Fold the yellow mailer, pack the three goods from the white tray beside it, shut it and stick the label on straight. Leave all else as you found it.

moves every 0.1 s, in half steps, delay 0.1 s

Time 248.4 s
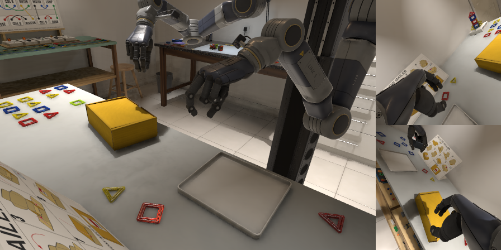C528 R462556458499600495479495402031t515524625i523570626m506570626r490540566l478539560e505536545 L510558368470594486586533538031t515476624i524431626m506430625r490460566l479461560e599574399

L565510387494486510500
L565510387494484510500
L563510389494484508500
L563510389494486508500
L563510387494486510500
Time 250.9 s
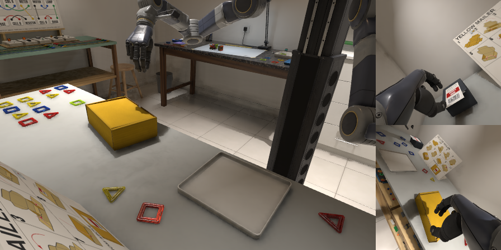C528 R462556457499600495479495402031t515524625i523570626m506570626r490540566l478539560e505536545 L565566264461579453550561562031t515476624i524431626m506430625r490460566l479461560e609566375

hold
L498528498486502511500
L492556494474502520500
L494568491474498522500
L496564491476498522500
L493554487479498517500
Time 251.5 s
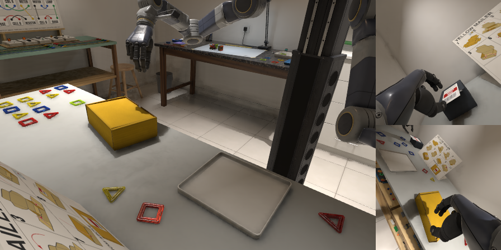C528 R462556457499600495479495402031t515524625i523570626m506570626r490540566l478539560e505536545 L563576263452566442542575551031t515476624i524430626m506430625r490460566l479461560e608569380

L485536481482498512500
L480522474489500507500
L477510470495500503500
L483500479
L494498493
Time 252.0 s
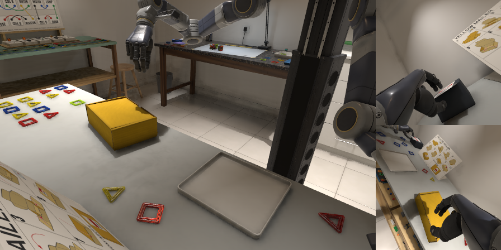C528 R462556457499600495479495402031t515524625i523570626m506570626r490540566l478539560e505536545 L558585256446553434533585541031t515476624i524430626m506430625r490460566l479461560e603563372

hold
Lt500498500i500504499m500501500
Lt500494500i500507499m500505500
hold
Lt500495500i500505500m500505500
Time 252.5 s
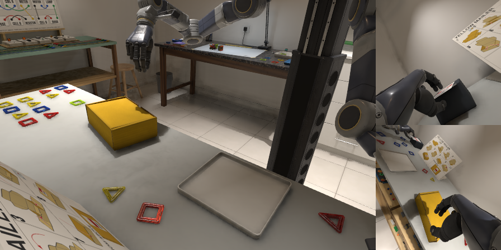C528 R462556457499600495479495402031t515524625i523570626m506570626r490540566l478539560e505536545 L557585255446553434533585541027t515475624i524434625m506431625r490460566l479461560e602562371

Lt500496500i500504500m500505500
Lt500496500i500504500m500505500
Lt500496500i500504500m500505500
Lt500495500i500504500m500505500
Lt500495500i500504500m500505500
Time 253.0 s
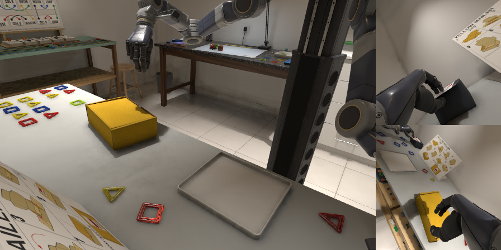C528 R462556457499600495479495402031t515524625i523570626m506570626r490540566l478539560e505536545 L557585255446553434533585541012t515467624i524441625m506439625r490460566l479461560e602562371

Lt500495500i500505500m500505500
Lt500495500i500499500m500505500
Lt500495500i500499500m500500499
Lt500494499m500499499
Lt501489496i499507498m500507497r500500499l500500499
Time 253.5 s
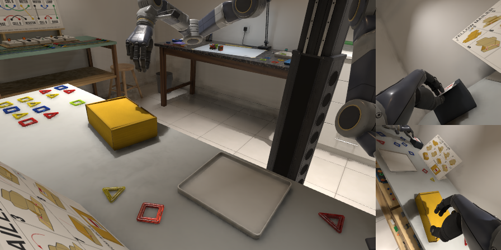C528 R462556458499600495479495402031t515524625i523570626m506570626r490540566l478539560e505536545 L558585255446553434533585541004t515462625i524443625m506443626r490460566l479461560e602562371

Lt502478490i497515495m499515494r500500497l501500498
Lt504468482i495521491m498521489l501500497
L500504502t504469482m498521488r500500497
L503492503500500500500r500500497l501500497
L504470509497500503500i491516492r500500497
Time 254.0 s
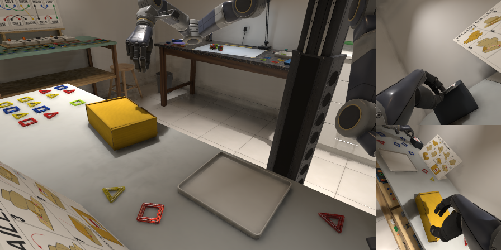C528 R462556458499600495479495402031t515524625i523570626m506570626r490540566l478539560e505536545 L558584255446552434532585541000t516457623i529447625m507445625r490460563l479461557e602561371

L510444516493502506500m499517490r500500497l500500498
L517422523489502507500r500500497l500500498
L518416525490500508500m499517490l500500498e512520526
L517418523490500508500t505470483r500499497l500499498
L513442513493500506500
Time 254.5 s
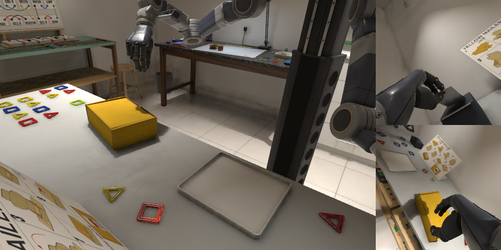C528 R462555458499600495479495402031t515524625i523570626m506570626r490540566l478539560e505536545 L560568259443545431528589535000t515457623i528449624m505447625r491460559l479461554e604566377

Li491515492l500499499
L502496502498500502500i491516492r499499499l500499499
hold
hold
Li493517491r500498499l500499499
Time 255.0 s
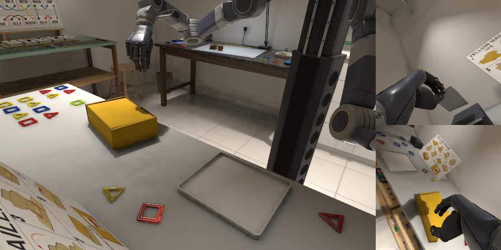C528 R462556457499600495479495402031t515524625i523570626m506570626r490540566l478539560e505536545 L562560260442541429525591532000t515457623i527448624m507447625r490459557l478459552e605567379

hold
L502498500
L504498499
hold
hold
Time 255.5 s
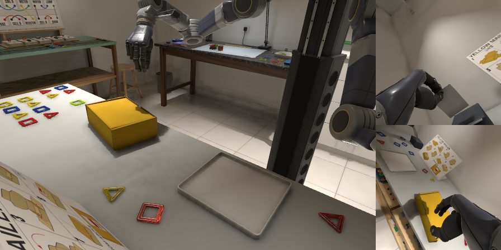C528 R462556457499600495479495402031t515524625i523570626m506570626r490540566l478539560e505536545 L562560260442541429525591532000t515456623i521447625m507448625r490457556l478458551e605567379

L473496551508502492500
L445492601517504484500
L436488615519506483500
L437486611519506483500
L440490606519504483500
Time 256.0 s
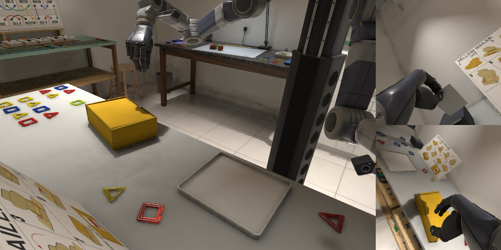C528 R462556457499600495479495402031t515524625i523570626m506570626r490540566l478539560e505536545 L552560277445553435535585540000t515456623i521447625m507448625r490457556l478458551e608574391

L441492603517504486500t505471484m498515490
L440494606517504486500
L439494610517504486500
L439492612514504489500
L439492612508504492500
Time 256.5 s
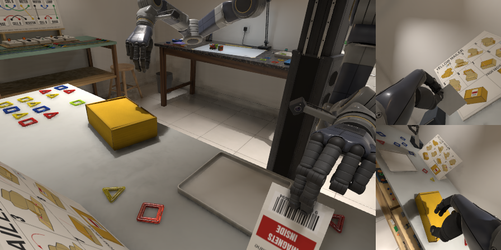C528 R462556457499600495479495402031t515524625i523570626m506570626r490540566l478539560e505536545 L535558308452570448548571551000t515456623i521447625m507448624r490457556l478458551e609577405

L438494615507506494500
L438494615507506494500
L437494613505504495500
L435494613505504495500t504472485m498515491
L436494615507506494500
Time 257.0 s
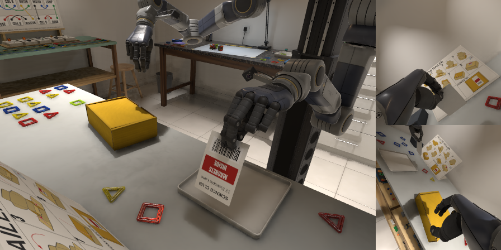C528 R462556458499600495479495402031t515524625i523570626m506570626r490540566l478539560e505536545 L517557340454576454555565553000t515456623i521447625m507448624r490457556l478458551e610578411

L438492615507506494500
L438494615503504497500
L438494615500504500500
L438494616498506502500
L438494616495506507500
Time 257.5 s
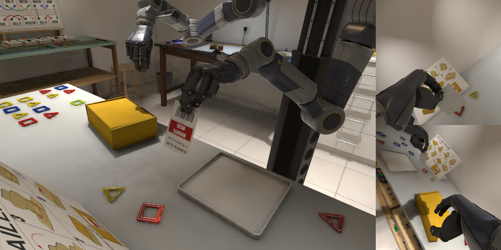C528 R461556458499600495479495402031t515524625i523570626m506570626r490540566l478539560e505536545 L498555373455579459559561553000t515456623i521447625m506448624r490457556l478458551e601577412

L440496614494506510500
L440496616494506510500
L440496616494506510500
L440494616494506510500
L457496583t503472485i498519490
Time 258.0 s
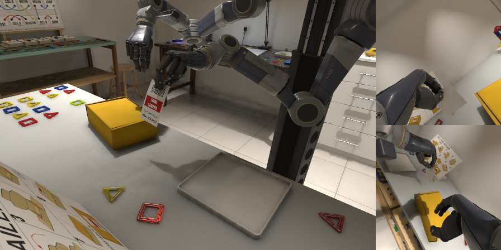C528 R462556458499600495479495402031t515524625i523570626m506570626r490540566l478539560e505536545 L480554405447573457557568546000t515456623i521447625m506448624r490457556l478458551e588573416

L483498535498502502500
L499498504
Lt502472485i496517491
hold
hold
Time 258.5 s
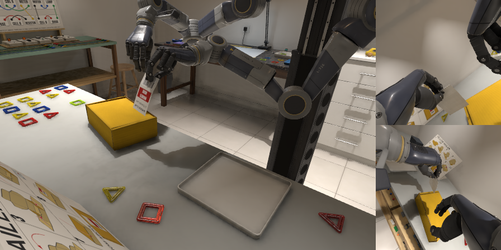C528 R462556457499600495479495402031t515524625i523570626m506570626r490540566l478539560e505536545 L474553416444571457555571544000t515456623i523447625m506448625r490457556l478458551e582570419

Li498519490m498516490 B500498500
B503491500
B506479500
Li497518491 B510466500
B512456501
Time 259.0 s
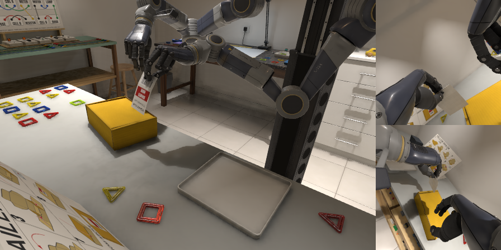C528 R459555460498600495479495402031t515524625i523570626m506570626r490540566l478539560e501536548 L471553418444571457555571544000t515456623i523447625m507448625r490457556l478458551e579570422

B513452501
B513453500
B512458500
B510468501
B506480501
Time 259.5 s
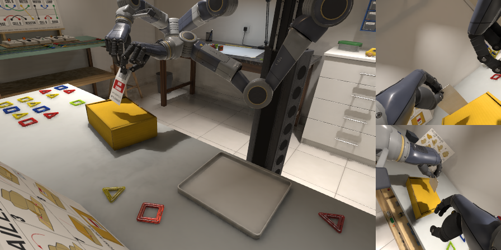C528 R437556477499600495479495402031t515524625i523570626m506570626r490540566l478539560e481536564 L449553436444571457556571543000t515456623i522447625m507448625r490457556l478458551e559570438

hold
hold
hold
hold
Lt502473486
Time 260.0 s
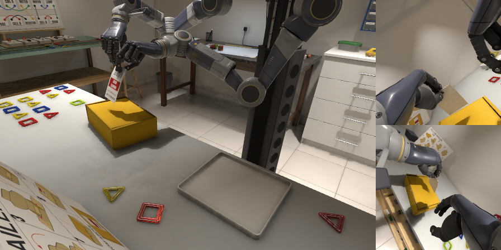C528 R434555479498600495480495402031t515524625i523570626m506570626r490540566l478539560e476536566 L447553437444571457555571544000t515456623i522447625m507448625r490457556l478458551e555570441

hold
hold
hold
hold
hold
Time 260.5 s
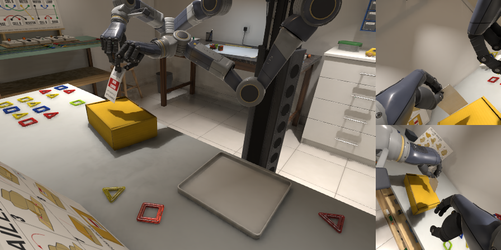C528 R433556479499600495480495402031t515524625i523570626m506570626r490540566l478539560e476536567 L446553438444571457556571544000t515457623i522447625m507448625r490457556l478458551e555570441

R486508474502484502500 L500514500487500517500
R470516449506468501500 L498530500474498532500
R468520440506464501500 L498538498470498538500
R468520440506464501500 L499536496470500538500
R468518442507464503500 L500536500470500538500
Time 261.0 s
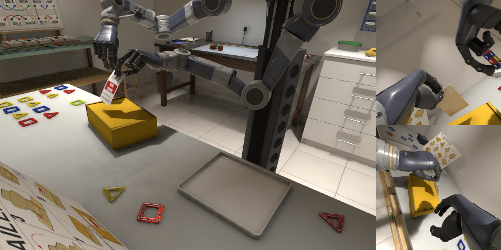C528 R428559471499600498499498400031t515524625i523570626m506570626r490540566l478539560e468533557 L445558437433551446540586532000t515457623i522447625m507448625r490457556l478458551e560572439

R469516443507464503500e460470421 L498534502473500535500
R469518443504466501500e462466414 L498518502482502522500
R468520442504466501500
R468520442507464503500 L504498499500500502500
R472516447507466503500 Lm498517489
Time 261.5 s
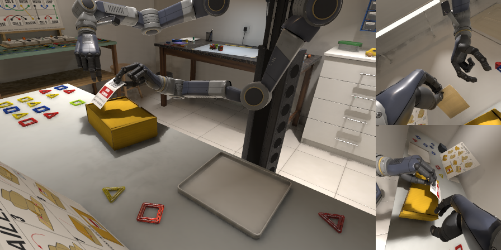C528 R418565454499600504533504406031t515524625i523570626m506570626r490540566l478539560e457525533 L444564437423522440518597513000t515457623i522447625m507448625r490457556l478458551e558572437

R484508467503480503500
hold
Lm499516490
hold
hold
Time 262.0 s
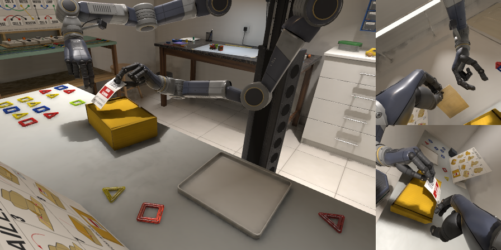C528 R414567447496600506548507412031t515524625i523570626m506570626r490540566l478539560e455520518 L444564437424522440517597514000t514457623i522447625m505448625r490457556l478458551e558572437

hold
L503498495
R504500499 L503498495
hold
hold
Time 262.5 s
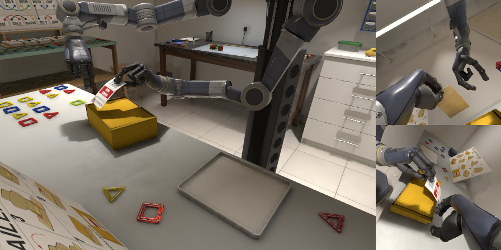C528 R414567447496600506547507412031t515524625i523570626m506570626r490540566l478539560e455520518 L444563437424522440517597514000t515457623i522447625m507448625r490457556l478458551e558572436

hold
L506502499498506498500
L510508500495510497500
L513516501497506497500t502474487m498517489
R506500499500502500500 L511522504501502496500
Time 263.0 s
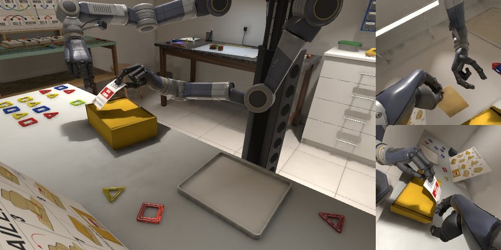C528 R414568447496600506547507412031t515524625i523570626m506570626r490540566l478539560e455520518 L445565437421523442520597511000t515457623i522447625m507448625r490457556l478458551e561573435

R517508494500512500500 L510526506505502493500
R531518491500522500500 L510528506506500492500
R538520487500526500500 L512526508508500490500m499516490
R540520487500528500500 L514524509510500488500
R540520485500528500500e509522531 L514524507510500488500
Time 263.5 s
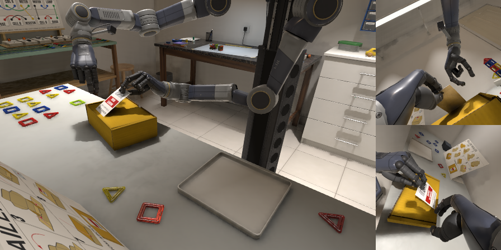C528 R420572445498600507532507406031t515524625i523570626m506570626r490540566l478539560e457526524 L447573439423532445528595516000t514457623i522447625m506448625r490457556l478458551e564574436

R536518486500524500500 L514526507508500490500
R523510493500514500500 L512526506506500492500
R510502498 L507526505506500492500
L505516503
hold
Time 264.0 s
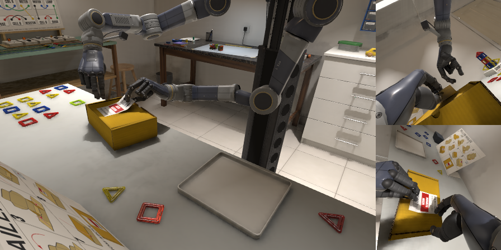C528 R426575442499600507518507402031t515524625i523570626m506570626r490540566l478539560e458530529 L450581441426542447536591523000t514457623i522447625m506448625r490457556l478458551e566575437

hold
hold
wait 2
R502498502
hold
hold
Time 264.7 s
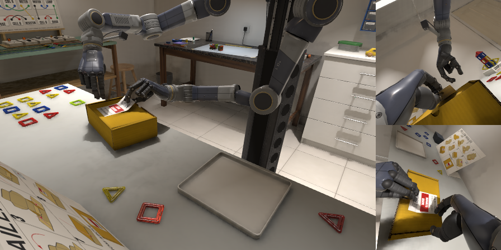C528 R426575443499600507518507402031t515524625i523570626m506570626r490540566l478539560e458530529 L450581441426542447536591523000t514457623i522447625m506448625r490457556l478458551e566575437

hold
hold
R517506484
R528514469
R531518464500498500500
R527518467
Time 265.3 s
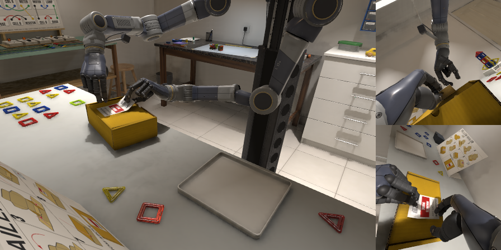C528 R429577438499600507518507402031t515524625i523570626m506570626r490540566l478539560e459531528 L450581441426542447536591523000t514457623i522447625m506448625r490457556l478458551e566575437

R518518480
R509520494
R504520501
R502518502 Lt502480491i498514493m499512493
R502514502 L502496500t500493498i500505498m500504498
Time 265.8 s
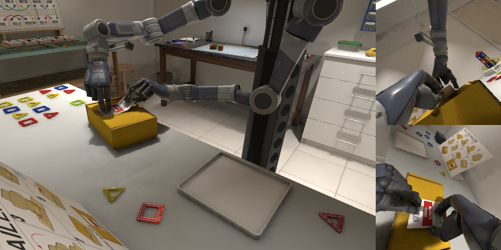C528 R432582434499600506519507402031t515524625i523569626m506570626r490540566l478539560e460534525 L450581441426542447536591523000t514457623i522447625m505448625r490457556l478458551e566575437

Ri501502500 L502496498t500501500i500499500m501499500
L500496498t499502500i499498500m503497500
Ri501503500m500501500 L500496498t499503500i499497500m501497500
L500494498t499504500i500496500m500496500
Ri501504501 L500494498t500509500i500493500m501493500r500502504l500501504
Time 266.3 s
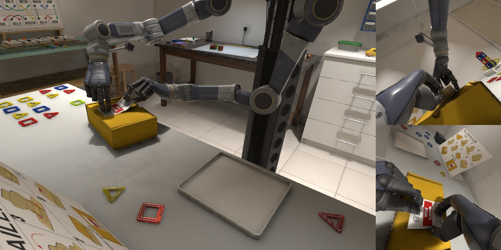C528 R432582434499600506519506402030t515524625i524568625m506569625r490540566l478539560e460535524 L450580441426542447536591523000t514460623i522445625m505445625r490457556l478458551e566575437

Rm500501501 Lt501510501i501494501m501493501r500501503l500501503
L504496499t501510501r500502507l501502506
Ri501504501 L514496509t501507501r500500504l500500503
Ri501505501m500502502 L527498521r500500504l500500503
L535498527t500499500r500500502l500500502
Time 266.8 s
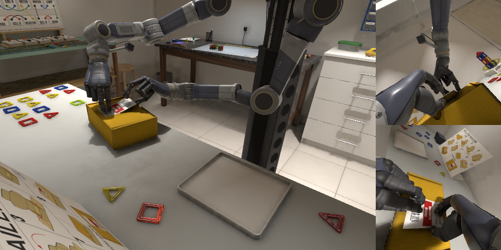C528 R432582434499600506519506402030t515524625i524568625m506569624r490540566l478539560e460535525 L451579442426542447536591523019t515472624i523438626m506438626r490459563l478460556e567575437

L537494520t500497500r500500502
L550482505
R502508502i500505502 L560470484502500498500r500500502l501500501
R510496508m500503502e496492509 L556464459510504490500r500501501
R520484516i500505501 L548464438518506480500t499499500r500501501
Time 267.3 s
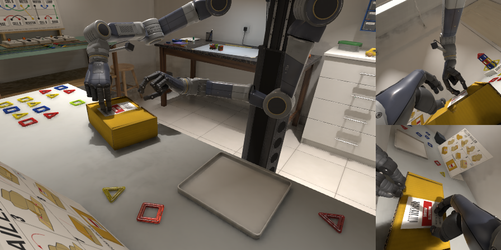C528 R433582435499600506519506402031t515524625i524570626m506570625r490540566l478539560e460535525 L464575443427545449538589524017t516470624i523438626m506438626r490459565l479460559e578578436

R532484526 L543464429521508475500l500501501
R540494530i500497499m500499499 L543462427521508477500
R530512522i500496499m500498499 L543460425521508477500
R515520511 L541462425523508476500
R512502508 L538464424523508474500
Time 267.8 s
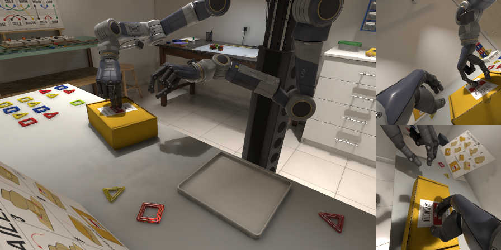C528 R440582441499600507519507402032t515524625i524571626m506571626r490540566l478539560e461536533 L476565423437570466559571538016t515469624i523438626m506438626r490460566l479461560e596579437

R520482514 L534468431519508477500
R530484524 L523480464511508487500
R540496530e512506534 L510492492505504495500
R530512522e512508524
R512522510e508510508
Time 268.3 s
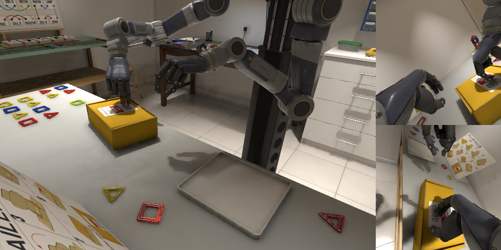C528 R447581446498600507519507402032t515524625i524570625m506570626r490540566l478539560e464538539 L482560412446582479570557542016t515469624i523438626m506438626r490460566l479461560e593579438

R504518501
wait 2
R500506502
Rm500502501
Rm500503501
L500500502
Ri499501501 L501500504
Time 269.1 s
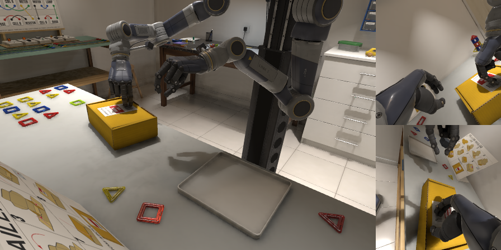C528 R447583446499600506519506402030t515524625i524569625m506568625r490540566l478539560e465539540 L482560412446582478570557542016t515469624i523438626m506438626r490460566l479461560e593579438

Ri499502501m500504501
hold
hold
Ri500502500
R497490503
R495462507
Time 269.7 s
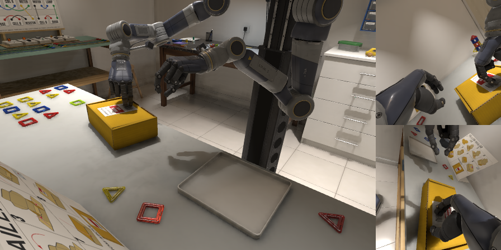C528 R448583447499600506519506402032t515524625i523570626m506571625r490540566l478539560e465539540 L482561413446582478570557542016t515469624i523438626m506438626r490460566l479461560e593579438

R490442521t500495500i500505500m500505500
R485446542m500503500
R477456563e503480542
R472464576e509482549
R467468583e515486550
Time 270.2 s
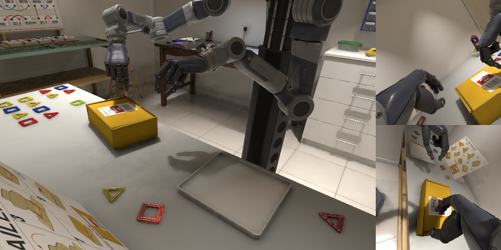C528 R442570458499600507519507402041t515519625i523575626m506575626r490540566l478539560e464534547 L482561413446582479570557542016t515469624i523438626m506438626r490460566l479461560e593579438

R467468583e516488546
R467468581e516486542
R467468581e515484538
R477476563e513488530
R492490528 L502500500
